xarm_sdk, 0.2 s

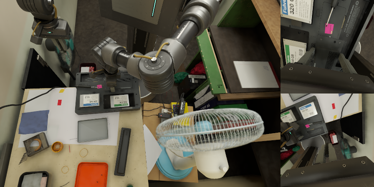R 372 -238 984, 0 0 -100, 34 -94 0, 10. L 361 -32 768, 0 0 -100, -91 -42 0, 79. Base. Camera 681 157 1529, -38 -3 -92, -32 94 10
right.set_servo_cartesian([371.8, -238.4, 983.9, 179.7, -0.2, 20.1])
right.set_gripper_position(77)
left.set_servo_cartesian([361.1, -32.3, 768.3, -180.0, -0.1, -65.1])
left.set_gripper_position(610)
base.move(0.0, 0.0, 0.0)

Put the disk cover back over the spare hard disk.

right.set_servo_cartesian([371.9, -238.5, 984.1, 179.7, -0.1, 20.1])
right.set_gripper_position(0)
left.set_servo_cartesian([362.3, -31.6, 783.2, -180.0, -0.1, -65.0])
left.set_gripper_position(574)
base.move(0.1, 0.0, 0.0)
